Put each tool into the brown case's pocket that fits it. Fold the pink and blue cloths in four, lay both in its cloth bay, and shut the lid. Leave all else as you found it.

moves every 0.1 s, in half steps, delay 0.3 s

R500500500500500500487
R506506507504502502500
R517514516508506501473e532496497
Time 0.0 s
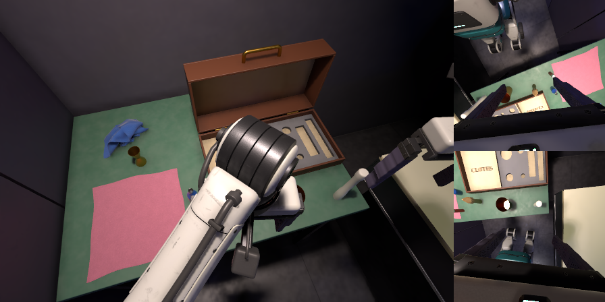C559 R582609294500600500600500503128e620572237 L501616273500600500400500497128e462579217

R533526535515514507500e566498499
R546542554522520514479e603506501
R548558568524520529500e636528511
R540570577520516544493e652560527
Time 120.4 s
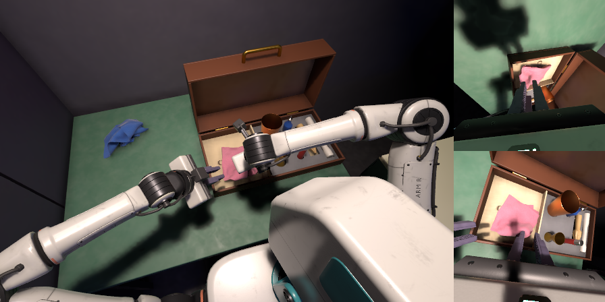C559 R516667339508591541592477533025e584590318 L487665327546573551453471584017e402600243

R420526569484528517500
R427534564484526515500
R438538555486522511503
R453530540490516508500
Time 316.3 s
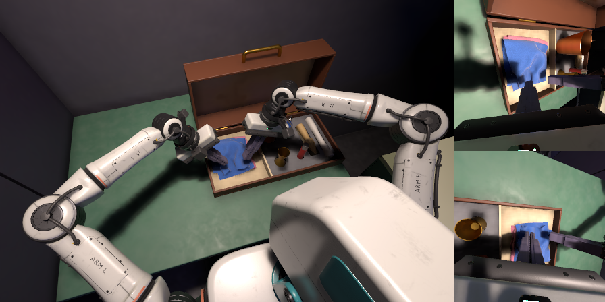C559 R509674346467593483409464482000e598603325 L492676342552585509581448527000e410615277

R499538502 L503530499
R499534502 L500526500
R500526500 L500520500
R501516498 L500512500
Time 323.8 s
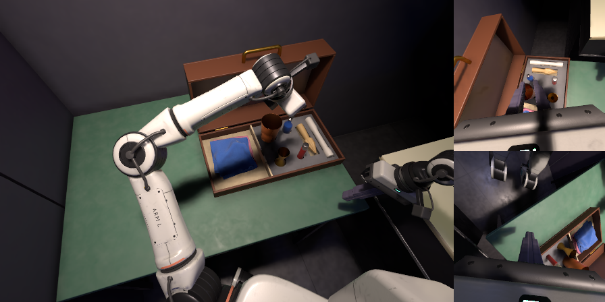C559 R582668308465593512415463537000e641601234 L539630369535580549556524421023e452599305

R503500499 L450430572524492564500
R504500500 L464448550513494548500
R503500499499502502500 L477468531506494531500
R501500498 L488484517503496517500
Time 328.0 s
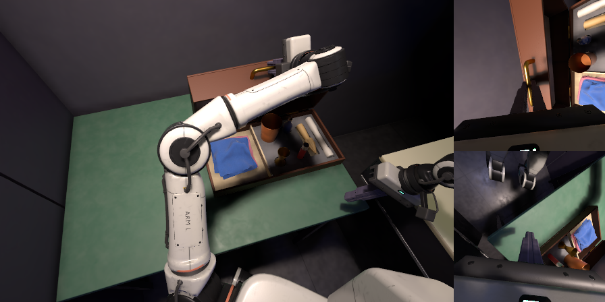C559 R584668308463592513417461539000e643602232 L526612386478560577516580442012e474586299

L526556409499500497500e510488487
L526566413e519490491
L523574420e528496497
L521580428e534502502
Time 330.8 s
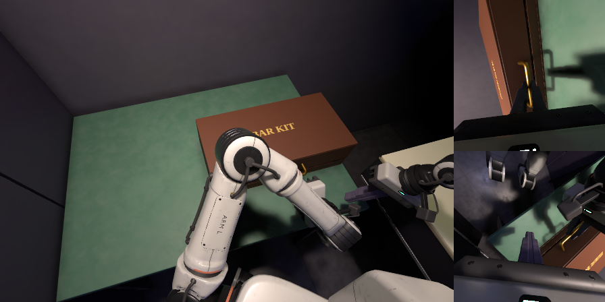C559 R584668307463592513417461539000e643602232 L542672328479557579516582445011e500590299

L500496500
hold
hold
hold
L501496498
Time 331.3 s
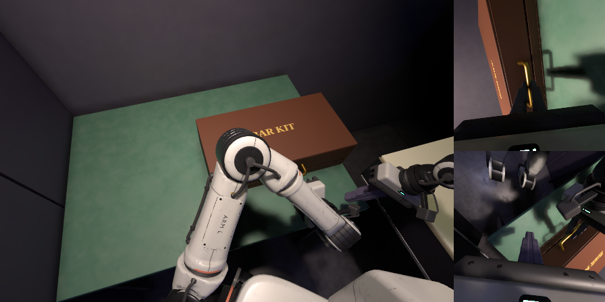C559 R584668308463592513417461539000e643602232 L542672328479557579516582445011e500590299

hold
hold
hold
hold
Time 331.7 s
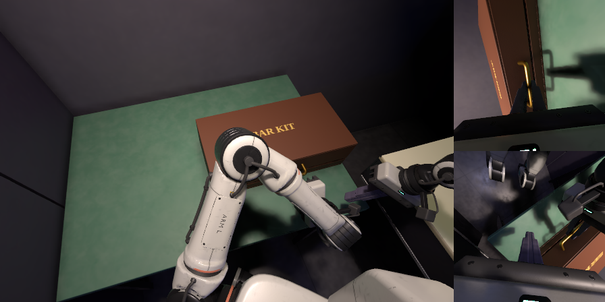C559 R584668308463592513417461539000e643602232 L542672328479558579516582445011e500590299

L501506503501500503510
L499508506501498503516
L501506507
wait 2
L499502502
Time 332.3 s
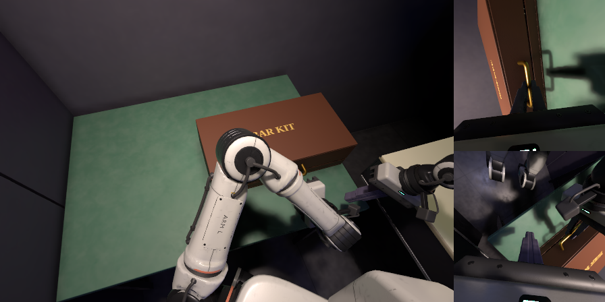C559 R584668307463592513417461539000e643602232 L542673328478557579516582445011e500590299

L498500499499500502500
L499500497
L503494488
L508482477500500500514
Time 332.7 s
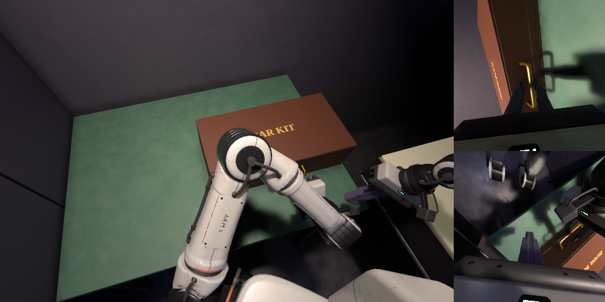C559 R584668307463592513417461539000e643602232 L542673329478557579516582445027e501591300

L512464464
L514448454500500500529e504470467
L513428451e499448445
L513416453500500500503e490446440
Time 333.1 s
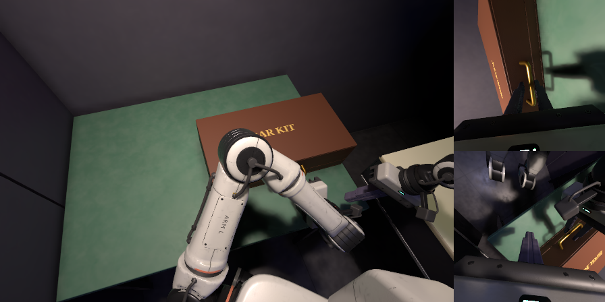C559 R584668307463592513417461539000e643602232 L543671326477557579516582445027e501590298

L512414459e483460455
L509422471e480466456
L506442483e486468454
L503464488e493478468
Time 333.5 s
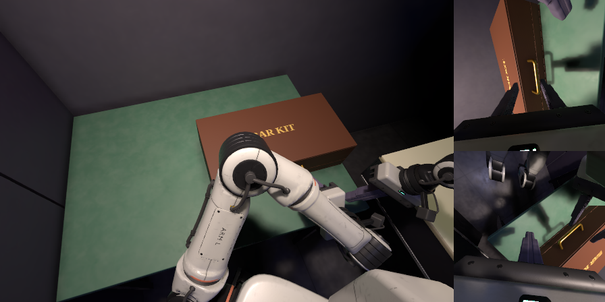C559 R584668308463592513417461539000e643602232 L545659317478557579515582445059e501580288

L502482495e498492486
L501494498
hold
hold
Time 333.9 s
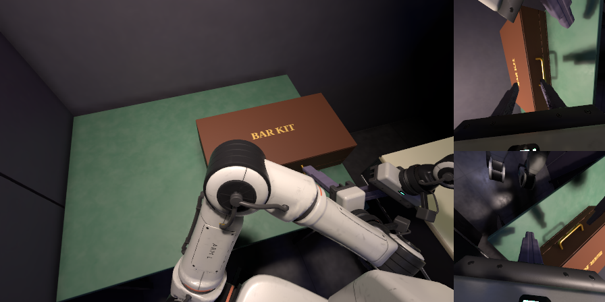C559 R584668307463592513417461539000e643602232 L547644311478557579516582445059e497574280

R500500500502500501540
R500500500502500501540
R500500500500500500540
R500500500500500500540
R500500500500500500530
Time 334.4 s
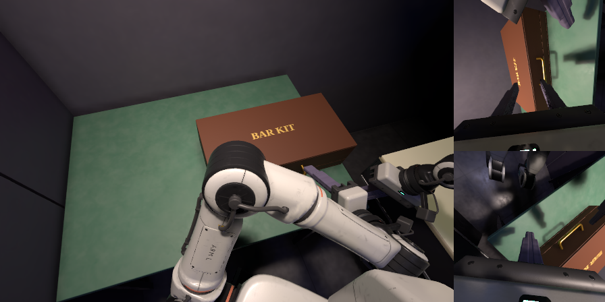C559 R584668307463592513417461539000e643602232 L547643311477557579516582445059e497574279

hold
hold
hold
hold
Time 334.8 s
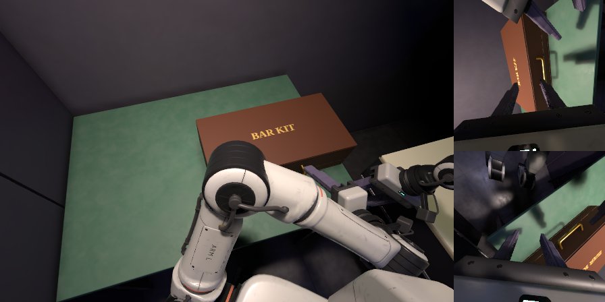C559 R584668307463592514417460539060e644602232 L547643311477557579516582445059e497574279

hold
hold
hold
hold
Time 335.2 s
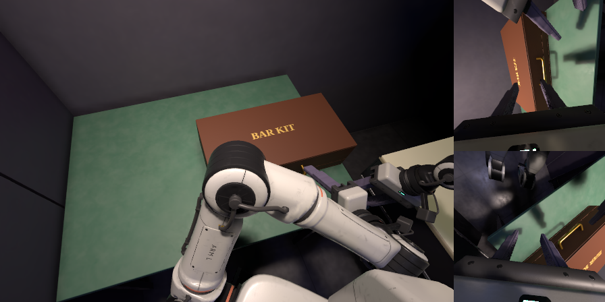C559 R584668307463592513417460539060e644602232 L547643311477557579515582445059e497574279

hold
hold
hold
hold
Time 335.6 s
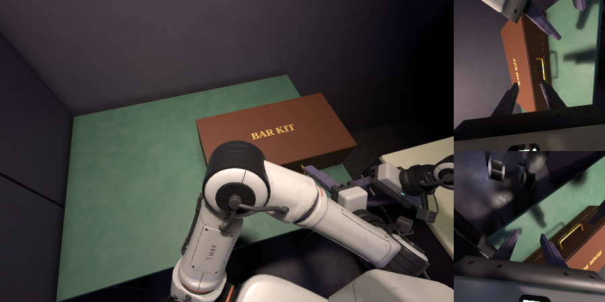C559 R584668307463592513417460539060e644602232 L547643311477557579515582445059e497574279

done
